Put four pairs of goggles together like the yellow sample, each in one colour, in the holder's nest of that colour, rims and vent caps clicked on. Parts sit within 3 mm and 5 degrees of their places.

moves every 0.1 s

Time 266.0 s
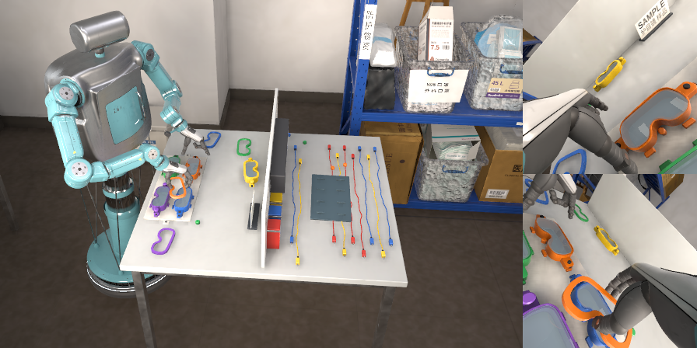C537 R413846697500600499595500530046t515514624i521576626m505576625e332793645 L422853766500600500400500504072t516512623i515394624m506457574e387812840

L500500488500500498500
L500499475500500495500
L500498461499500493500
L500498455499500491500
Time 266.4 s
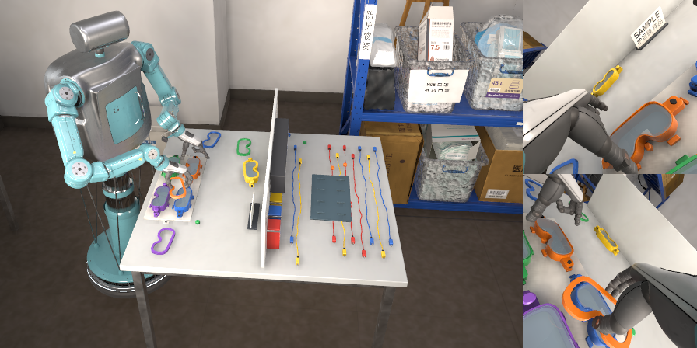C537 R413846697500600499595500530046t515514624i521576626m505576625e332793645 L423852755507600500400507504072t516512623i515394624m506457574e386816831

L500501460499500492500
L500505471500500494500
L500508485
L500510495e502499498
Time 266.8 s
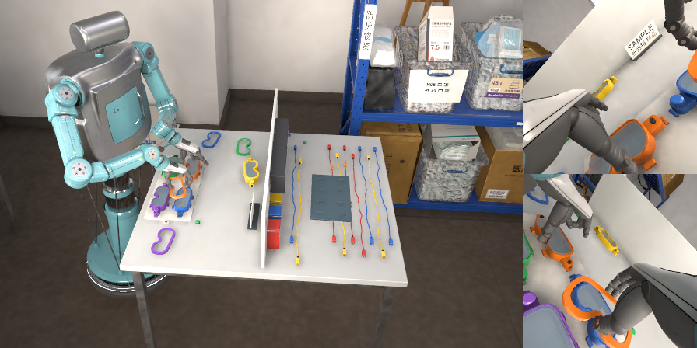C537 R413846697500600499595500530046t515514624i521576626m505576625e332793645 L423854744514599500401514504072t516512623i515394624m506457574e385820818

L503507500e503498502
L505503499e503499501
L506500498
L506500498
